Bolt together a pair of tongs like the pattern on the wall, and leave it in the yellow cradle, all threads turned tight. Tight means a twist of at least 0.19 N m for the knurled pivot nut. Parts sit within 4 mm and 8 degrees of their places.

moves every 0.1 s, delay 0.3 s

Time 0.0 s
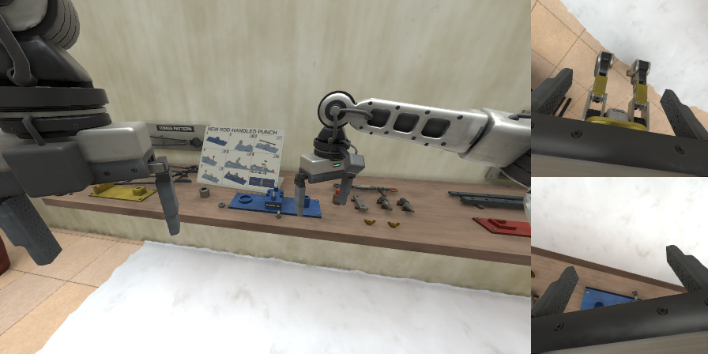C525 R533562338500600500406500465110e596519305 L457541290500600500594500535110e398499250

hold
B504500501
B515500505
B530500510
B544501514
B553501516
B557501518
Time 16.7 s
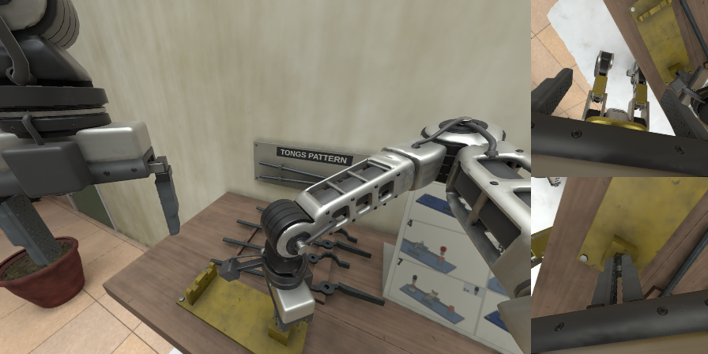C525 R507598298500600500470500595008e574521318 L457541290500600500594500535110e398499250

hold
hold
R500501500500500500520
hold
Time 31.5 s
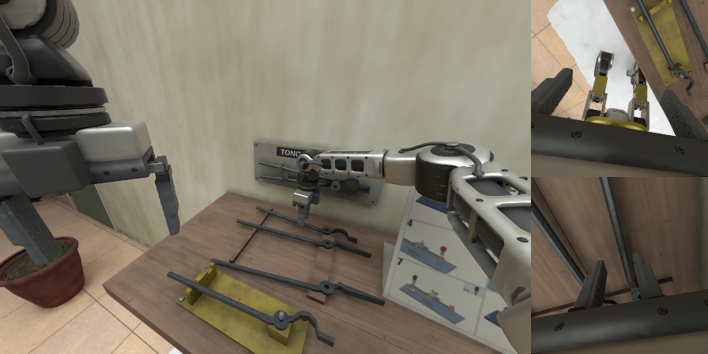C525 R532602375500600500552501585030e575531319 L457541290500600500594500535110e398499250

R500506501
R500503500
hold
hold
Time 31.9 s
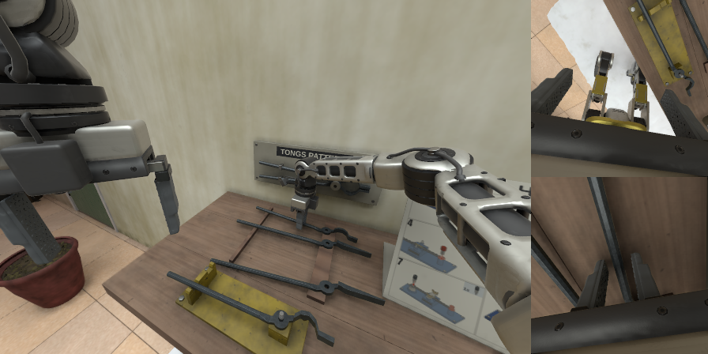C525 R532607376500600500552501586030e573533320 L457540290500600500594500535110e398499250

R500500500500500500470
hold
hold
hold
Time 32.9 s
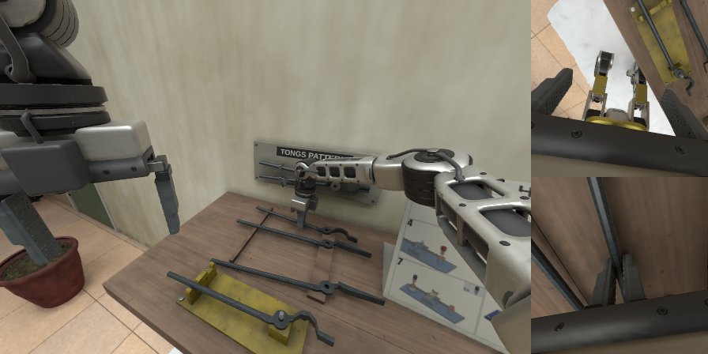C525 R532608376500600500552500586011e573534320 L457540290500600500594500535110e398499250

R497470495
R497471494
R497479494
R498487496
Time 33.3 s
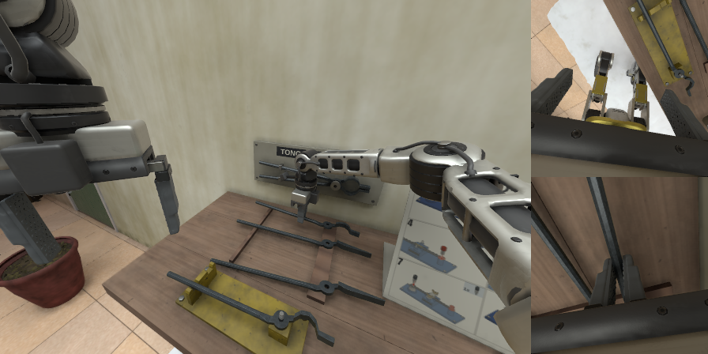C525 R532599375500600500552500586011e575530319 L457540290500600500594500535110e398499250

R499494498
hold
hold
hold
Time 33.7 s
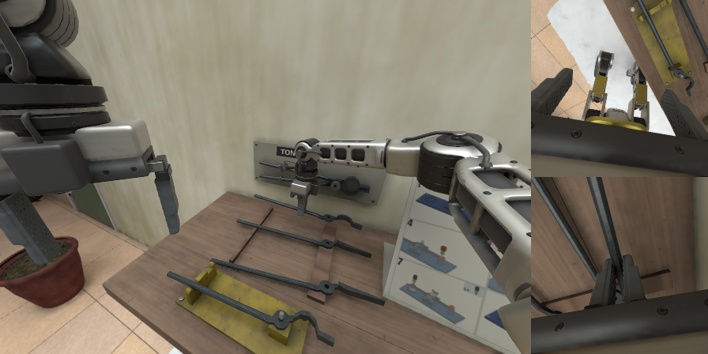C525 R531591373500600500552500586011e577527318 L457540290500600500594500535110e398499250

R496496497499501501500 L499499501501500499500
R491493492496501502500 L497499502501499497495
R484489485492502504500 L494498504502499494500
R477486480489503507500 L491497506503498492493
R471482475487503509500 L489496507504498490500
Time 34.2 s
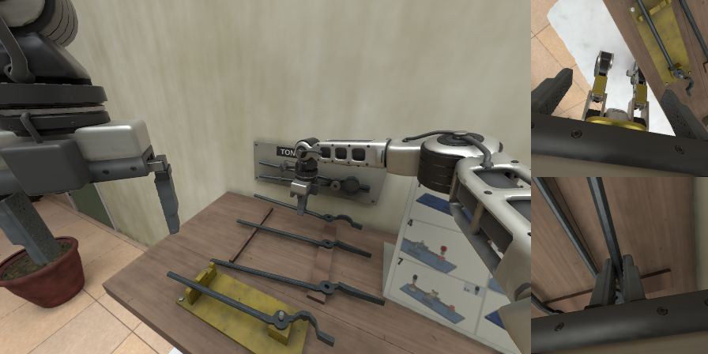C525 R530591372499600499552501585011e577526318 L457540290500600501594499535110e398499250

R467479472485504510500 L489495508505498489496
R465478473485504510500e490498503 L488494509505498488500
R464477476485504511500e489499503 L488494510505498488495
R462477480484504512500e485502504 L488495509505497489500
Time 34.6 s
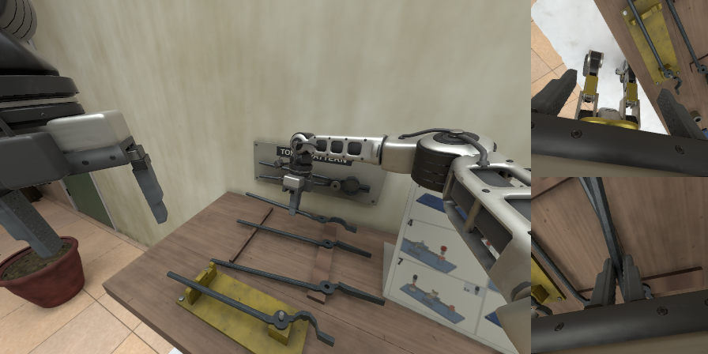C525 R521585364489598484554519582011e574526319 L453539292512599505592487537100e392503246

R461477483484504512500e481503505 L488494509505497489496
R461477485485504512500 L487494509505498489500
R461477486486505512500 L487494509506498489495
R460476487486505512500 L488494509506497488500
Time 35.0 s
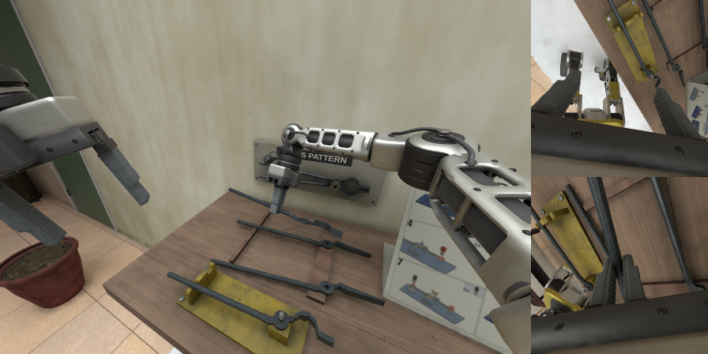C525 R505576353472589463554546570011e569526320 L448537297529595513587468539091e386509240

R460475487486504513500 L488493509506497488495
R460476487486504513500 L487493510506498489500
R461476487486504513500 L487493510506498489496
R461475487486504513500 L487494509505498489500
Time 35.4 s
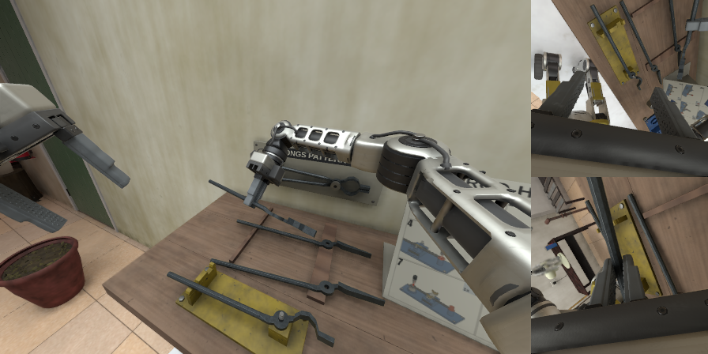C525 R487566347454572448548570554011e561529322 L443534301544587522578451538082e381516234

R461475488487505514500 L487493509506497489495
R461475488487505514500 L487493509506497489500
R462474488487504514500 L488493509506498489496e496507490
R462475489487504514500 L487493509507498489500
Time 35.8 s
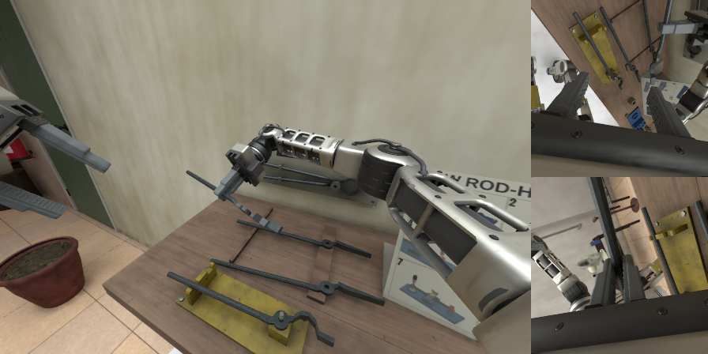C525 R470556341439549438535587534011e553533323 L437531305557576530567435536073e377521230

R462475489488505515500 L486492509507497489495
R462474489488505515500 L486493509506497489500
R463474489488504515500e478511498 L487492509506498489495
R463475490488504515500e476512496 L487492509507498490500
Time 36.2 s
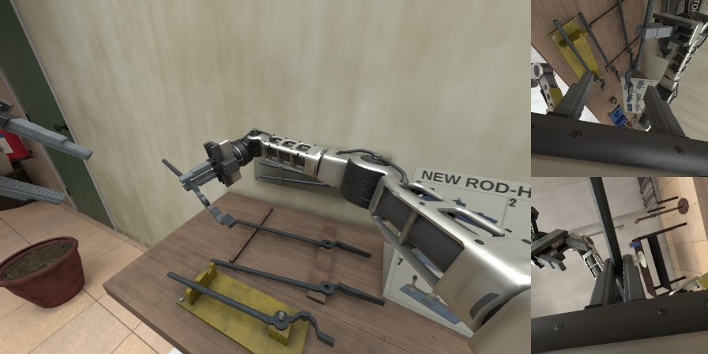C525 R450544336426518436514598512011e545540324 L431528309569560541552420530059e375527224

R463475490489505515500e475513495 L486492509507497490497
R467477491490504514500e475512493 L488493508506498490500
R473481492491503512500 L490495507505498492500
R481487495493502508500 L492496505504499494500
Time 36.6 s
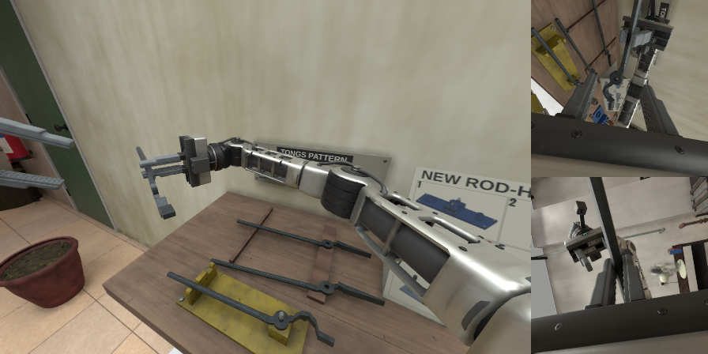C525 R436534332421493439494600496011e537544322 L425525313575546547539411525054e374530222

R489491497496502505500 L495497503503499496500
R495495499
R499498499500500501500
hold
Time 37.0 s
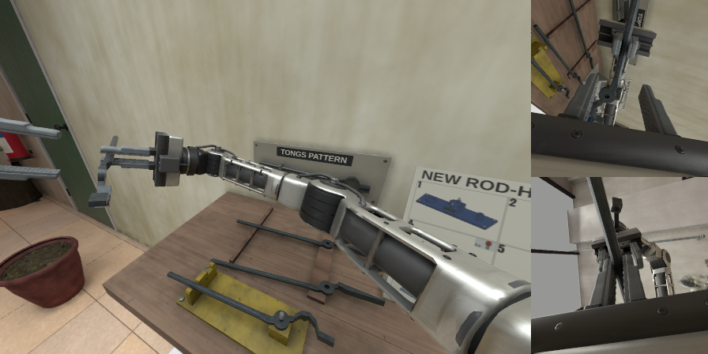C525 R424526329421472446477596484011e528548319 L421522316579533552527405518051e374533221

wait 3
R500499499 L500499499
L501499499
hold
hold
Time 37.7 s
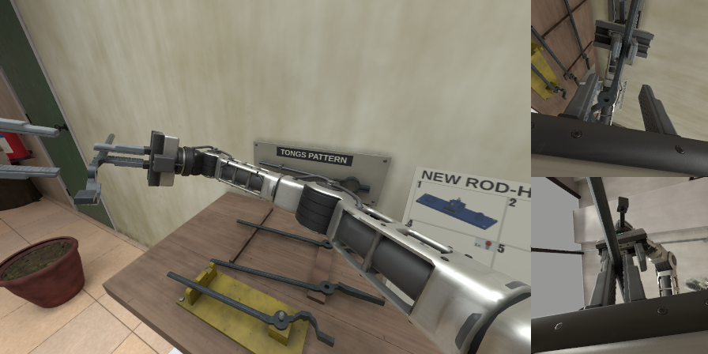C525 R423525328421469447475595483011e527549319 L420522317579531553525405517051e373534221

hold
L502501501500500500496
L505503503500500500488
L510505507
L513506510500500500494
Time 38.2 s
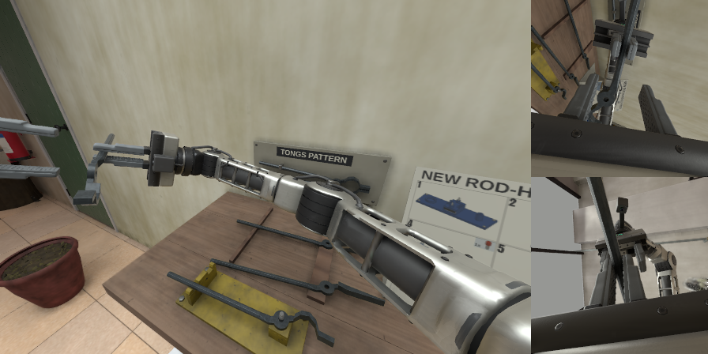C525 R423525328421469447475595483011e527549319 L420522316579531553525405517051e373533221

L516507511
L517507511501500499500
L515506510
L512505509
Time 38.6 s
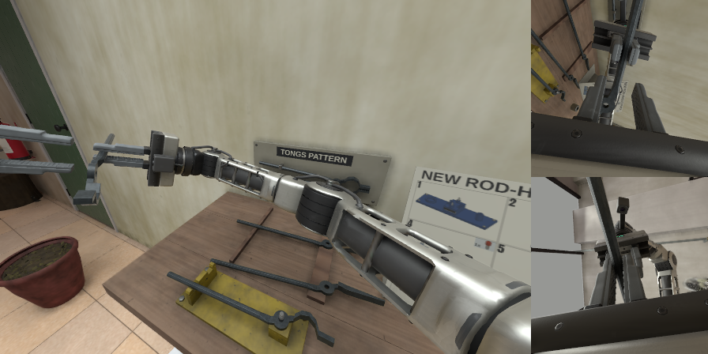C525 R423525328421469447475595483011e527549319 L425524320579531553525405517033e374534224

L508503506
L505501503
hold
L501500500
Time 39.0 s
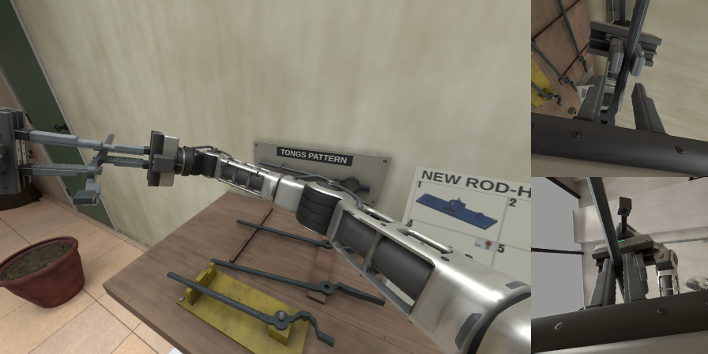C525 R423525328421469447475595483011e527549319 L431526324579530554525405517033e375535227

L500500500500499500467
hold
hold
hold
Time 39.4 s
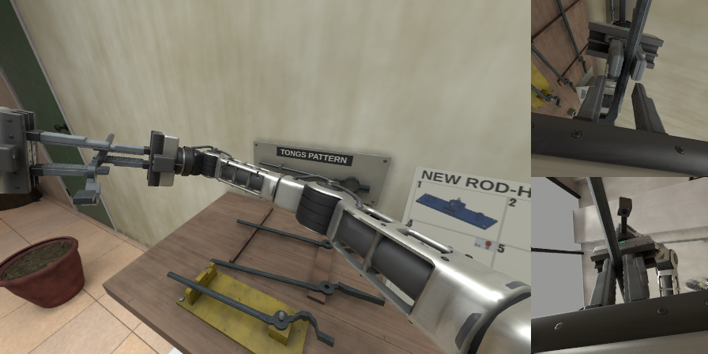C525 R423525328421469447475595483011e527549319 L432527325579530554525404517033e375535228

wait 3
R501499500500500500529
hold
R500500500
hold
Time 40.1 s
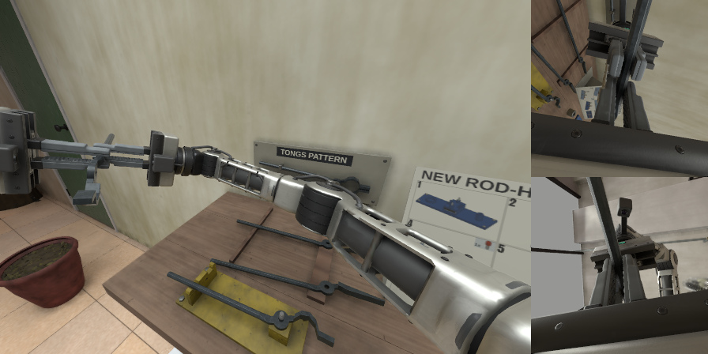C525 R422525328421470447475595483011e527549319 L432527325579530554524404517011e375535228

hold
hold
R503502502
R507503504
R513505508 L501500500500500501500
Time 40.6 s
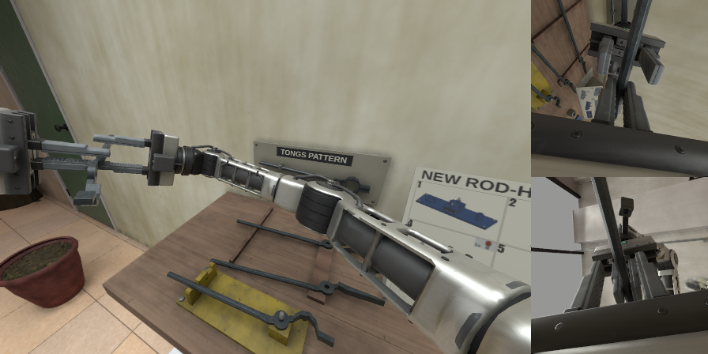C525 R423524328421469446475595483040e527548319 L432527325579530554524405517011e375535228

R518507510 L503502499
R524509511502499498500 L508507498498499504500
R528511510504497495500 L514513497496497506500
R532511506506495492500 L522520496493496509500e501487499
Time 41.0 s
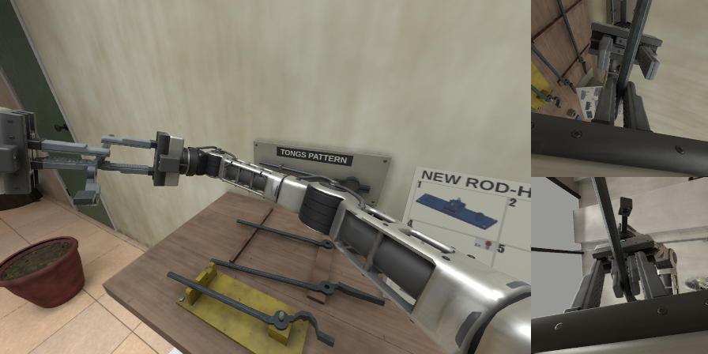C525 R426526330421470447475595483040e529549320 L432527325578530554525405517011e375535228

R534512502508494489500 L527527494491495512500
R535512500510493487500 L530530493490495514500
R535512500511493487500 L531531493489494514500
R535513499511493487500 L531531493489494513500
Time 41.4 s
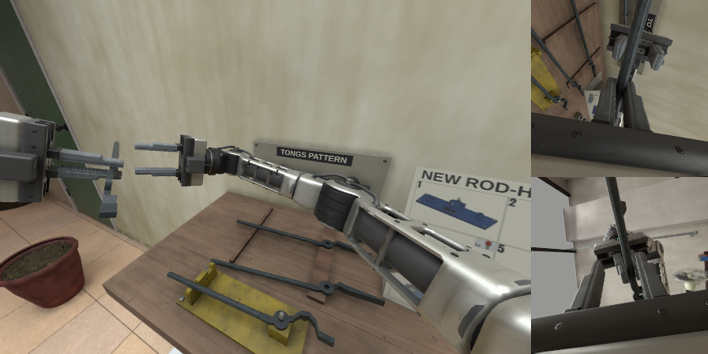C525 R437530334421478442482598487040e538548322 L438533323573540555532409525011e375532228

R536513499512493487500 L531530492488494513500
R537513499512492487500 L530530491488494513500
R537513500513492488500e515481499 L530530491488494512500e523474530
R536513500513492488500 L530531492487494512500
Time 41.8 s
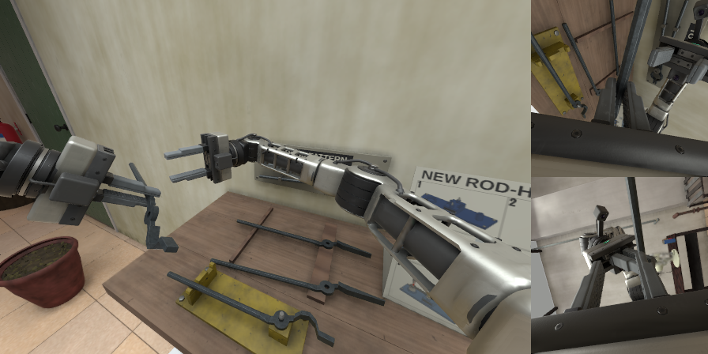C525 R453536334426503433502600502040e548542324 L451547321558563552547422542011e378523234

R537512500513492489500 L531530491487494512500
R537512501513493489500 L531529491487494511500
R537512501514493489500 L530529491487494511500
R537512501514492490500 L531529490486494511500
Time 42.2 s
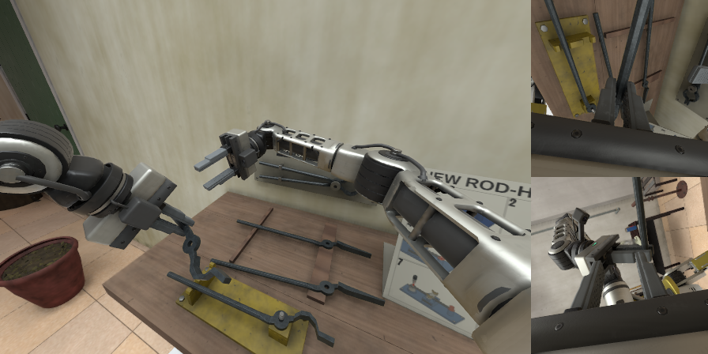C525 R471542334438532428521595524040e557533323 L466563317537584541555445562011e392511251

R537512502514492490500 L531529490486494511500
R537512502515493490500 L531528490486494510500e549499530
R537512502515493491500 L530527490487494509500
R537511502515492491500 L527525491488495508500
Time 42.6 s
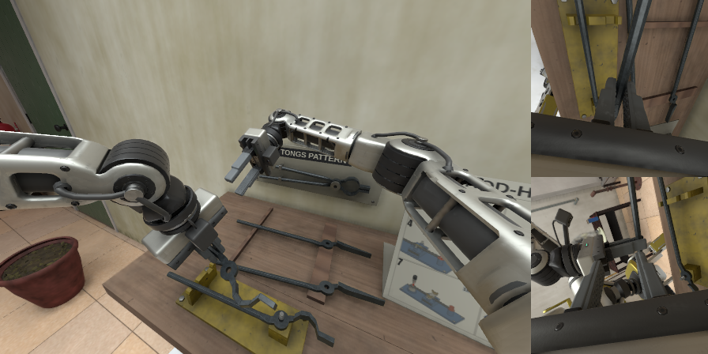C525 R485547334451553431530585543040e563529322 L478574313521594527556466575011e406507263

R537511503515492492500e521489492 L523523493490496506500
R537511503515493492500 L517519494493497504500
R537511504516493492500 L512514496496498503500
R537511504516492493500 L508509498
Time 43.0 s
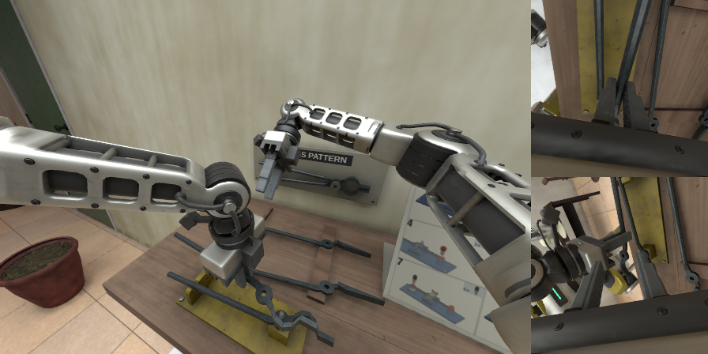C525 R501552335467573441535568564040e571525320 L491586309505600508552490585011e426509275

R537510504516492494500 L504505499499500501500
R536510504516493494500 L501502500
R536509504516493494500 L500500500
R536509504516493494500
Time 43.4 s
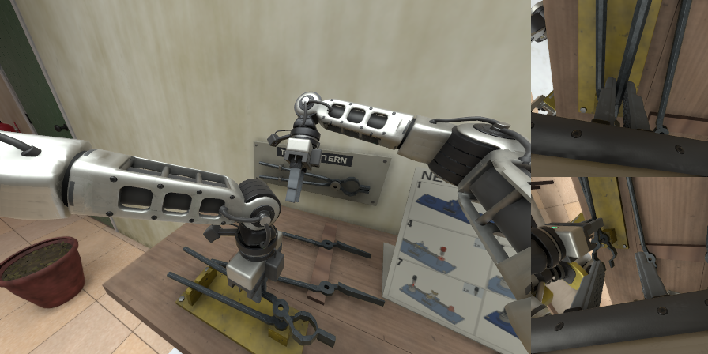C525 R518557337482589457534546582040e582523315 L497594307500600501549499587011e435514279

R535509505516493495500
R532508505515494496500
R527506504513495497500
R519504502509496498500
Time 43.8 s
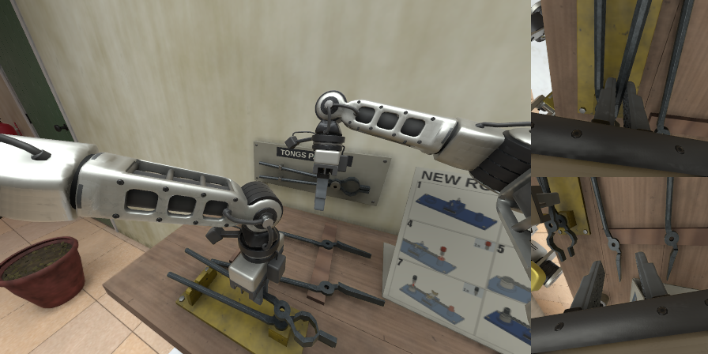C525 R534562339494598479527522594040e594524308 L497595307500600500549500587011e435515280

R512503501505497499500
R505501501502499499500
hold
R500500500500500500500
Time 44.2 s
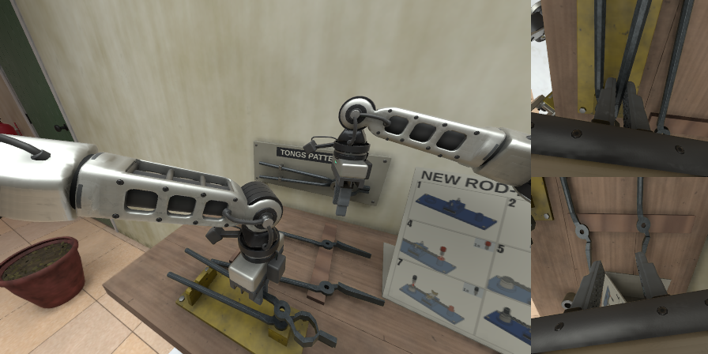C525 R545565340499600498520502598040e603527301 L497595307500600500550500587011e435515280

hold
hold
hold
hold
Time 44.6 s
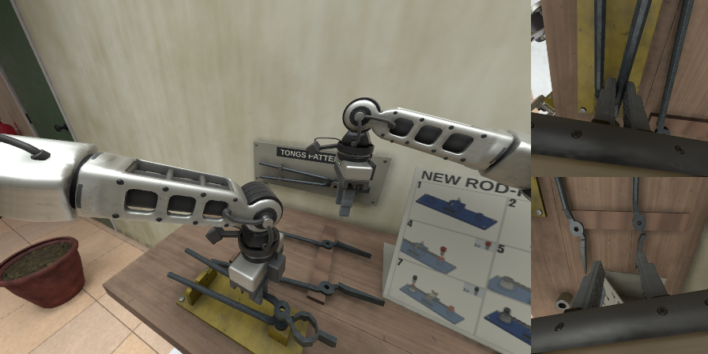C525 R547565341500600500519500598040e604528300 L497595307500600500550500587011e435515280

L500498500
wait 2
L499499500
hold
L500500500
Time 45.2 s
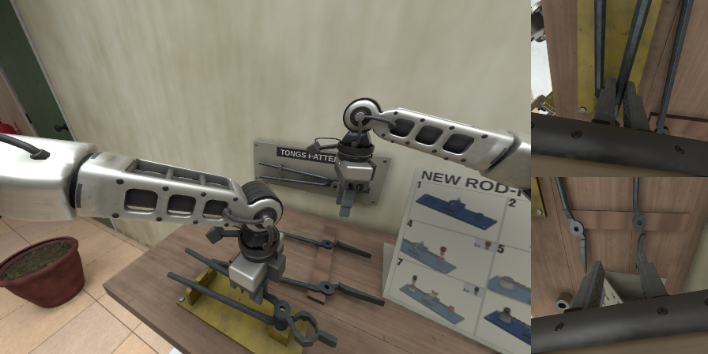C525 R547565341500600500519500598040e604528300 L497594307500600500550500587011e435515280

L500501500
L500503500
L500504500
L500506500
